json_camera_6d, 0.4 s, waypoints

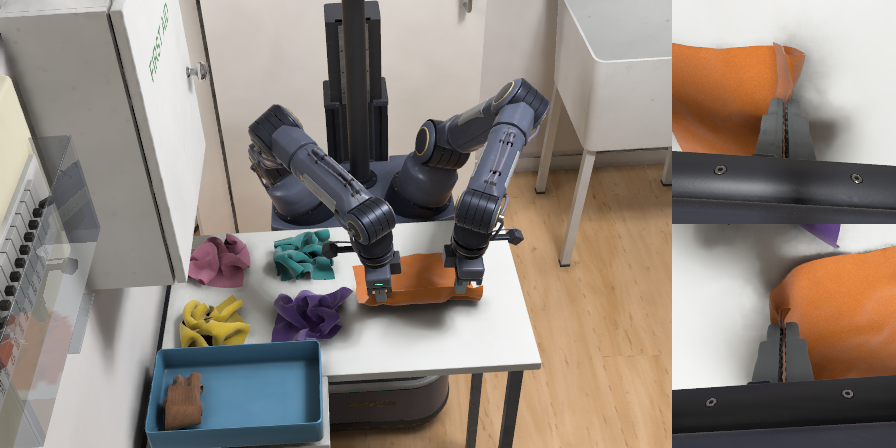R 90 140 1694, 12 65 75, -4 -75 66, 3. L 249 124 1703, -3 66 75, 4 75 -66, 2. Base. Camera 2169, -5 -75 -66
{"right": {"position": [0.090, 0.140, 1.694], "rotation": [-0.992, 0.107, 0.062, -0.040, -0.749, 0.661], "gripper": 0.003}, "left": {"position": [0.249, 0.124, 1.703], "rotation": [0.999, -0.006, 0.046, 0.035, 0.751, -0.659], "gripper": 0.002}, "base": [0.000, 0.000, 0.000]}

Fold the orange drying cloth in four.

{"right": {"position": [0.092, 0.182, 1.689], "rotation": [-0.993, 0.103, 0.063, -0.043, -0.788, 0.614], "gripper": 0.000}, "left": {"position": [0.251, 0.164, 1.698], "rotation": [0.999, -0.012, 0.048, 0.038, 0.790, -0.612], "gripper": 0.000}, "base": [0.000, 0.000, 0.000]}
